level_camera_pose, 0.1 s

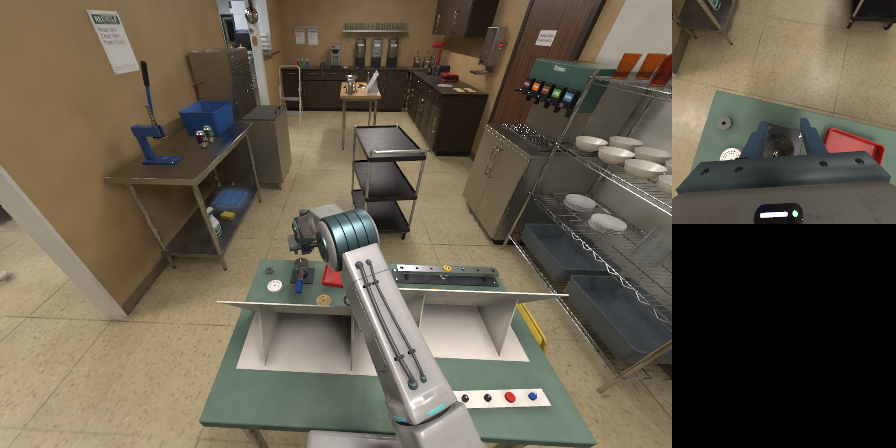R -126 686 735, -15 88 46, 96 2 27, 46. Base. Camera 795, 0 61 80, 100 0 0
R468672434485588546596502527046 B500500500

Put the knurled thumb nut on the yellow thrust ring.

R454674433483587547595502531046
